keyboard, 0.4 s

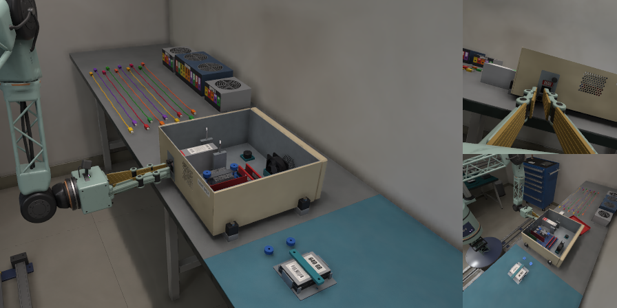R -181 667 978, 87 1 49, 49 -13 -86, 19. Base. Camera 1512, 2 52 85, 100 -5 0

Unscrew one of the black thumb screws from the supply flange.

> d3 f2 s5 i30 j17
